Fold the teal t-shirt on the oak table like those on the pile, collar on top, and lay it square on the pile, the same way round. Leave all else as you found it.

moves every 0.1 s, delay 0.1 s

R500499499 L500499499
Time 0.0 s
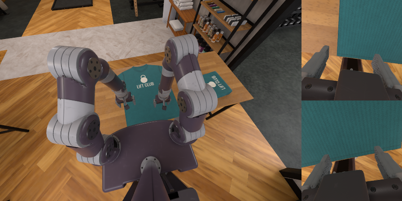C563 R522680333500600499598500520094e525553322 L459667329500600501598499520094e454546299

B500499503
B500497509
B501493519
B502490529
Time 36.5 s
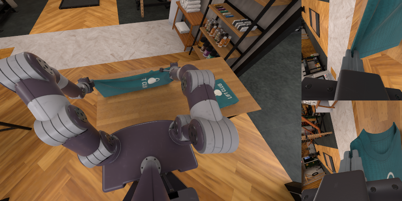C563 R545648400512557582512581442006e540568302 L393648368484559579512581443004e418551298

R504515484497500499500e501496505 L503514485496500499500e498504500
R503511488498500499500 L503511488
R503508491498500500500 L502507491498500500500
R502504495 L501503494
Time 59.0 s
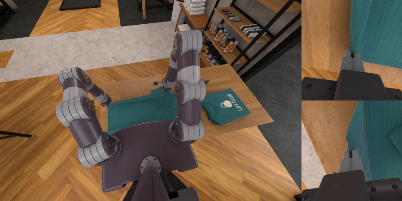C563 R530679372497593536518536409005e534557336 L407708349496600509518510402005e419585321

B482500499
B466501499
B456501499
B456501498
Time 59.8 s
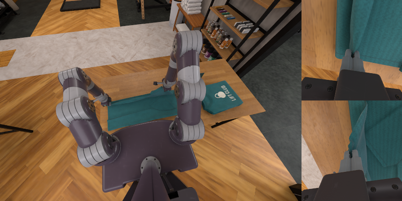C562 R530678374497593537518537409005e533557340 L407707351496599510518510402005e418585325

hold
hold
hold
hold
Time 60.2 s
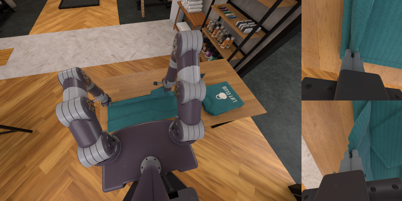C563 R530679372497593536518536409005e534557335 L408708348496600509518510402005e419585320

hold
hold
hold
hold
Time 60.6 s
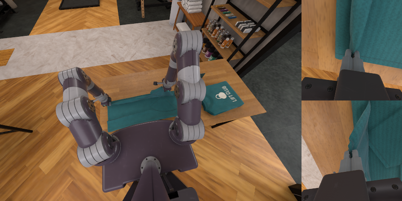C563 R530679372497593536518536409005e534557336 L407709349497600509518509402005e419585321

hold
hold
hold
hold
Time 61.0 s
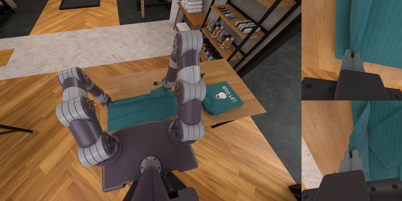C563 R530679372497593536518536409005e534557336 L407708349496600509518510402005e419585321

hold
hold
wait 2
R501500496501500500500e501502497 L500499498501500501500
R501502492502500501500 L499500497503500501500
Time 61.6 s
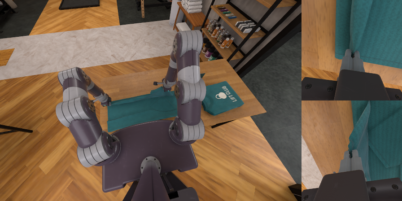C563 R530679372497593536518536409005e534557336 L407708349496600509518510402005e419585321

R502503488502500501500 L500500496504499502500
R503503486502500500500 L500499497504499502500
R504506483502500500500 L502500495504500502500
R504508480502500500500 L501500495505500502500
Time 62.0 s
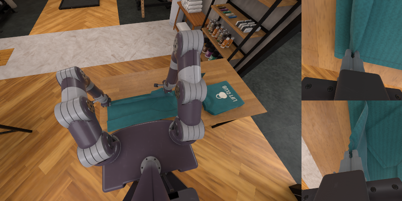C563 R531679368496592539518539410005e534557335 L407707348494599514519515403005e419583320

R505510479503500500500 L501500495506500503500
R505512479 L501501495506500503500
R505513479 L501501495506500503500
R504514479 L501501495506500503500
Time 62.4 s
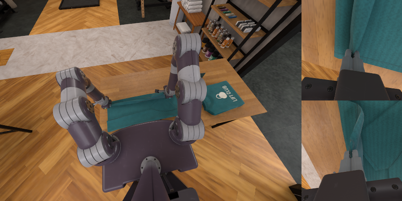C563 R533683360496591542518542411005e535562338 L408708346490597521518523404005e419583319

R504516480 L501500495507500503500
R504518480501500499500 L501500495507500503500
R504519482 L502501495506500503500
R504519482 L502501495506500503500
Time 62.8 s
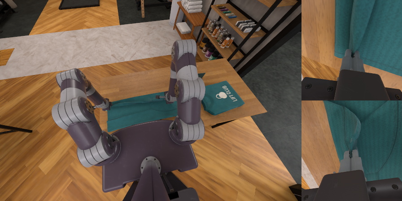C563 R534690352497591542518542411005e535571343 L408708344486594530517533407005e419584318

R504519484 L502502495506500503500
R503519485 L501501496507500503500
R503519487 L501501496507500503500
R502517488499500499500 L501502496506500503500
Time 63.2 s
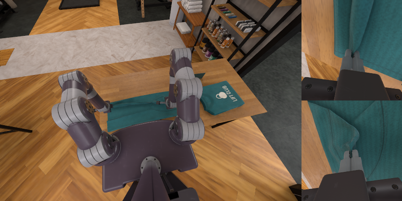C563 R535699345497590543518542411005e535583347 L408709343482590539515542410005e419587318

R502516490 L501502496506500503500
R502514491 L501502496506500503500
R502512493 L501501497505500502500
R501510494499500500500 L501500497504500502500
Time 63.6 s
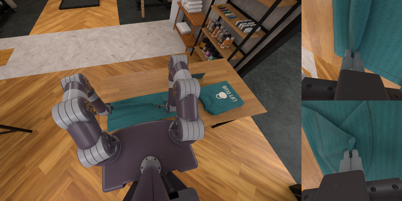C563 R536706341498591542519541411005e536593349 L408710341479586547513550414005e419591317

R501507495 L500500498503500502500
R501505497 L500500498502500501500
L500500499
L500500499501500500500
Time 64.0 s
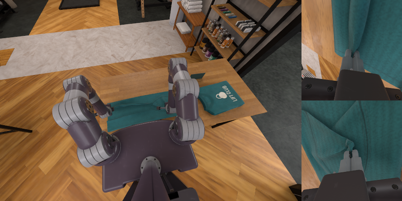C563 R536709339498591541519540410005e536597350 L409710341477583551512554417005e419593317

R500499499
Re501495493
Re501496493
hold
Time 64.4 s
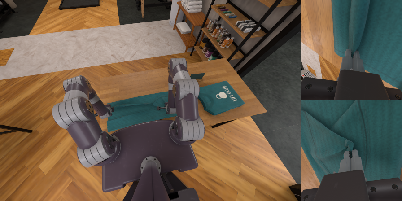C563 R536710339498591541519541410005e536597349 L408711341477583551512555417005e419594317

hold
hold
hold
hold
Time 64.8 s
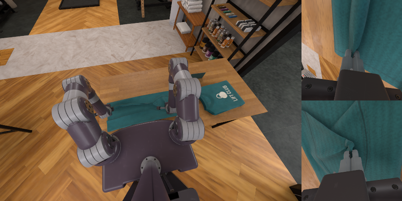C563 R536709339498591541519540410005e536595348 L408709341477583551512555417005e419592317

R500500499
hold
R500500500
hold
hold
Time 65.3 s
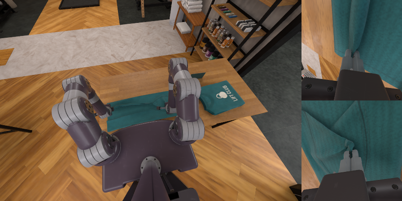C563 R536709339498591541519540410005e536595348 L408709341477583551512555417005e419592317

hold
R501499499500500500506 L501498500499500500506
R501498498 L501498500498500499500
R501498498499500500500 L501499498498500499500
R501499497498500500500 L501500496497500499500
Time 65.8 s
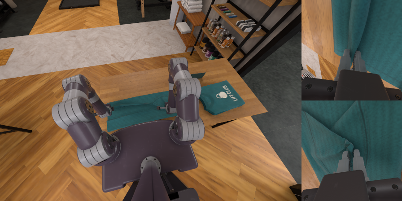C563 R536709339498591541519540410011e536595348 L409709341477584550512553416011e419592317

R501500493496500500500 L501499493495500498500
R502499489493500500500 L502499490492500497500
R503499486492500499500 L503499486491500496500
R503500485491500499500 L503499485490500496500
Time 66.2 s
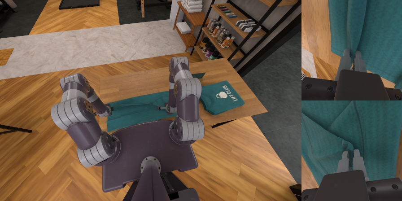C563 R537708337498594535519535408011e537593348 L409709338480588544514547413011e419589317

R503500484491500499500 L503500484489500495500
R504499484491500499500 L503500484489500495500
R504498485491500499500 L503499484490500496500
R503497486492501500507 L503497486491500496507
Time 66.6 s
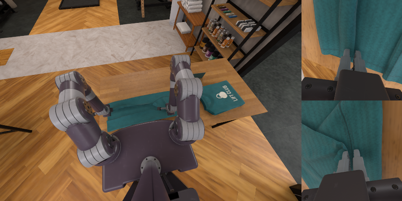C563 R538709331499597523519523404011e538590348 L410709332486594530517532407011e417585316

R502494488493501500500 L503493487491500496500
R502490489493500500518 L503489487491500496512
R502483493493500499500 L502483490493500497500
R501479497494500500510 L501479493495500497510
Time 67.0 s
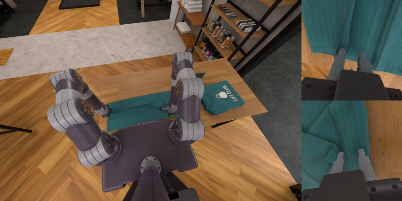C563 R539706326499599512518512402030e539586347 L411707327491598517518518403030e417581315

R500477501495500500500 L501477496496500497500
R499479503496500500500 L500479498496500498500
R499487502 L500487499497500499500
R500495500499500500500
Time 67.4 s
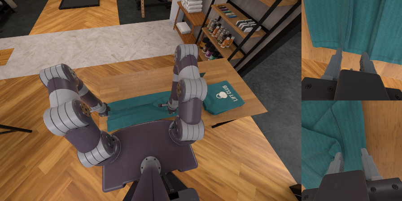C563 R539697326500600504518504402040e539573343 L412698325495599510518511402040e418571312

hold
hold
hold
hold
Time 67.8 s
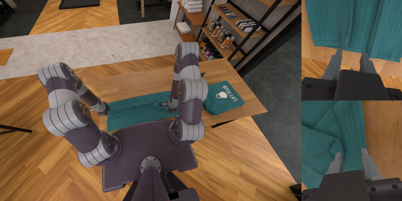C563 R539696326500600503518503402040e539572342 L412697325495599509518510402040e418570311

R499500503499499500500 L503499500498499499500
R497500507499498500500 L506499501497498498500
R495500512498497500500 L508500503495498497500e504501508
R494500515498496500500e496498501 L510500504494497496503e504501512
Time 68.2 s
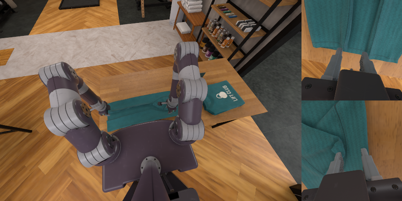C563 R538696328500600502520502402040e538571343 L413697325497600506520506402040e419571312

R492500518498495500500e491497499 L513500506495496497500e508501512
R490500522499494500503 L517500507498494499500e513501508
R489500526500493500500 L519499510499493500500e518501508
R488500528501492500500 L521499512500492500500
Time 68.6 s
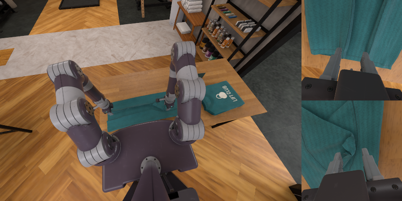C563 R535698337500600499528499404043e535571342 L419699328500600500527500404043e422572316

R487501529501492500500 L522500513500492500500
R487501530500492500500 L523500512500492500500
R487500531500492500500 L524500513500492500500
R487500531500492500503 L524500514501492500503
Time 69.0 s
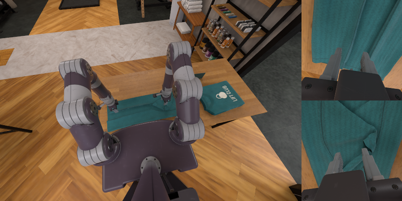C563 R529698350500600500539500408043e531571343 L429699334500600500539500408043e431572319

R487500531501492500500 L525500514501492500500
R487500531501492500500 L526500515500492500500
R486500531501492500500 L527500515500492500500
R486500531500492500500 L527500515500492500500
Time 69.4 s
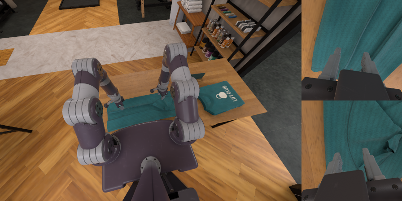C563 R524699363500600500550500413046e527574344 L440699340500600500549500413046e440573322

R486500532500492501500 L528500516500492500500
R486500533501492501503 L529500516500492500503
R486501533501492500500 L530500517501492500500
R486501532501492500500 L531500518501493499500
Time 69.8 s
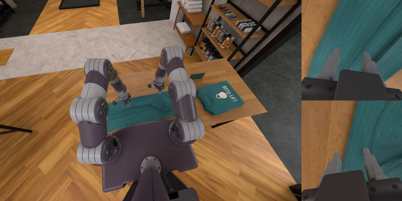C563 R518699378500600500560500420049e525579346 L452699347499600500560500420049e450575324

R487500531501493500500 L529500517500493499500
R488500528500494500500 L527500515500493500500
R489500524500494500500 L524500513501494500500
R490500520501495501500 L521500511501495499500
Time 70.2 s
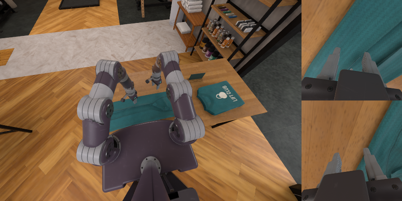C563 R513700390501600499568499426049e522586348 L464700354499600500568500426049e459578325

R492499515501497501500 L516499509500496499500
R494499511501497500500 L512499507
R497499506 L506499503500499500500
hold
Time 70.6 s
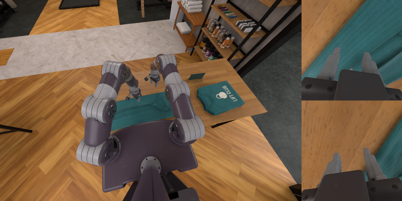C563 R510700397500600500572500430049e521592350 L471700358500600499571500430049e463581325

L500499499
hold
hold
B499499505
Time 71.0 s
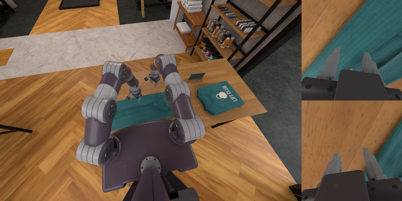C563 R510700397500600500572500430049e521593350 L471700358500600500571500430049e463581325

B499498514
B498496524
B497494534
B496492543
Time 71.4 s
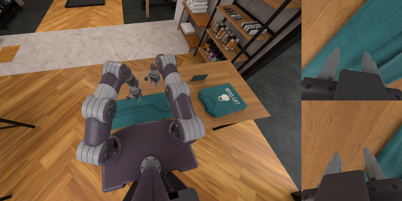C563 R510700397500600500571500430049e522592349 L471700358500600500571500430049e464581326

B495490552
B495489560
B494488566
B494487572
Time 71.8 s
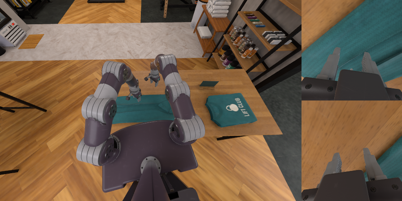C563 R510700397500600500571500430049e523592349 L471700358500600500571500430049e465581326

B494486577
B494485580
B493485582
B493485582
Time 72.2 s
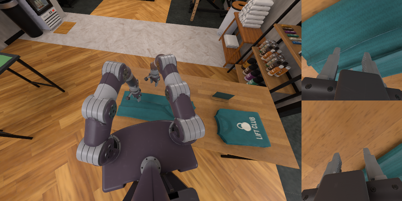C563 R510700397500600500572500430049e523593349 L471700358500600500571500430049e465581326

B493485582
B493485581
B494486577
B494486573
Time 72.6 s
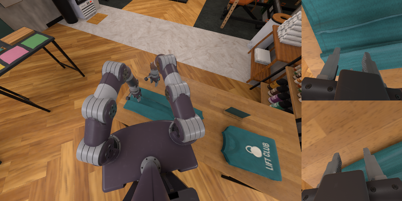C563 R510700397500600500571500430049e523593349 L471700358500600500571500430049e465581327

B494487568
B495489561
B496491553
B496492544
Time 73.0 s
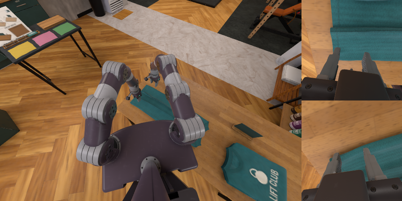C563 R510700397500600500572500430049e522593350 L471700358500600500571500430049e464581326

B497493536
B498495526
B498497516
hold
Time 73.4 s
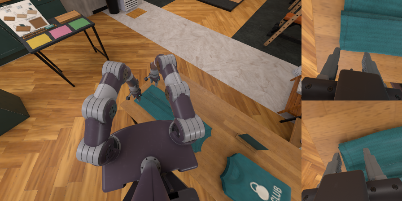C563 R510700397500600500572500430049e521593350 L471700358500600500571500430049e463581326

hold
hold
hold
R501504499 L501504499
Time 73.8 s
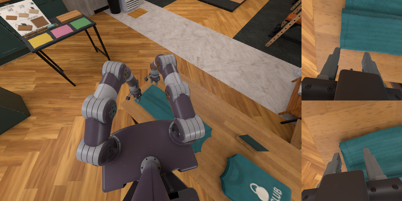C563 R510700397500600500571500430049e521593350 L471700358500600500571500430049e463581325

R502509498 L502509499
R502513497 L502514499
R502516497500501500500 L503516499
R503517498 L503518499
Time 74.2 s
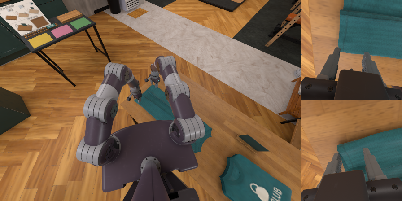C563 R510705397500600500571500430049e521595350 L472705358500600499571500430049e464584326

R503517497 L503518499501501500500
R503514497 L503515499
R502511498 L503511499
L501505499
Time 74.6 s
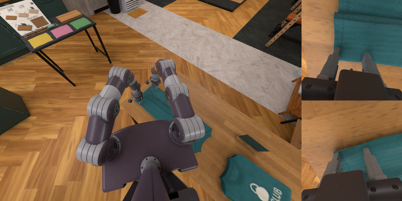C563 R512712396500600500571500429049e522601351 L473712358500600500571500429049e465591328

L500501499
R499499499
hold
hold
R500499499
L499500499
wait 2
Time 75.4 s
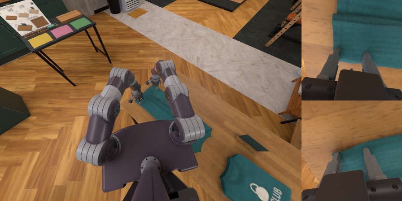C563 R512713396500600500571500429049e522603351 L473713358500600500571500429049e466592328

L499499499
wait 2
R500500499 L500500499
R500501499 L500501499
R500501499 L500502499
R500501499
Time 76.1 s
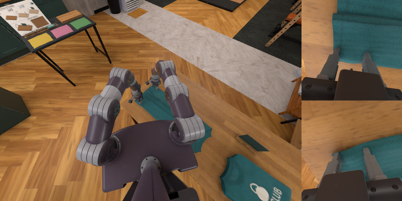C563 R512713396500600500571500429049e522603351 L473713358500600500571500429049e466592328

R500502499 L499502499
hold
hold
R500502499
R500503498500500500494 L500502498500500500494
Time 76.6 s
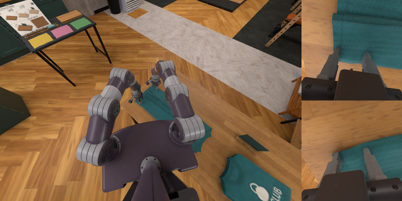C563 R512713397500600500571500429049e522604352 L473713358500600500571501429049e466593329

R501503497 L501503497
R503502496500500500490 L502502496500500500491
R504502495 L503502495
R504503495500500500492 L503503495499500500493
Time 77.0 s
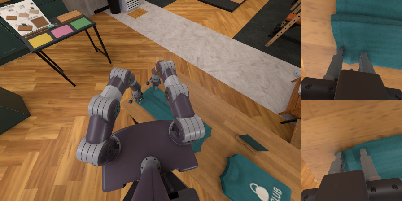C563 R512713396500600500571501429036e522603352 L474713358500600501571501429035e466593328

R504503494 L503502495
R504503494499501499493 L503502495499500500493
R504503494 L503502495
R504503495499500500493 L503502495500500500492
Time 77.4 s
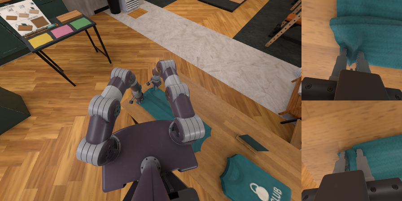C563 R514713395500600501571501429022e523602352 L475713357500600500571501429022e467592328

R504503494 L504502495
R505503494500500500492 L504503494499500500492
R505503494500500499492 L504502494499500499492
R504503495
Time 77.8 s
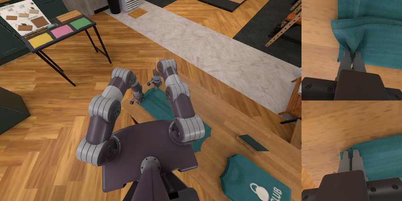C563 R515713394499600501571501429008e524601352 L477713356499600501571501429009e468592327

L501503497500500500500
hold
L500502497
hold
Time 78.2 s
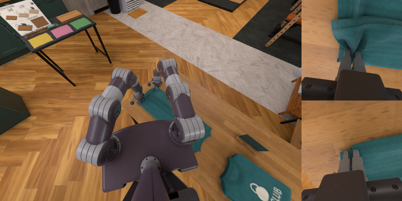C563 R516713393500600501571501429008e524600352 L477713355500600501571501429009e469592327

hold
R501498497499500500500 L500498497499500500500
R502493497 L501493497
R502487497 L501487498499500500500
R501481497 L501481498
